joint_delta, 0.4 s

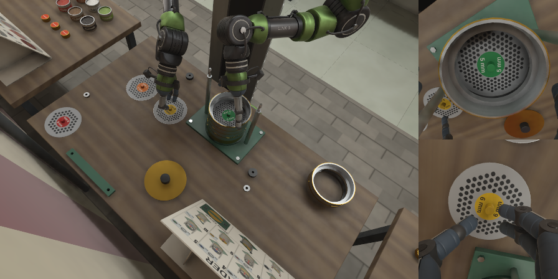R joints -26 -31 108 -26 -43 -140, 297 -150 53, 0 0 -100, -100 1 0, 25, tips 0 -22 145, 12 20 147, -12 20 147. L joints -50 -22 120 -40 -94 -99, 293 75 163, 0 0 -100, 82 57 0, 126, tips 0 84 140, 12 -84 141, -12 -85 140. Torso joints 751. Base. Camera 788 147 851, -45 -12 -89, -35 93 6

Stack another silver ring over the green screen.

R500500500500500500501t500500501i500500500m500500500 L517502487502520494500t500501500i500501500m500501500 B500500500
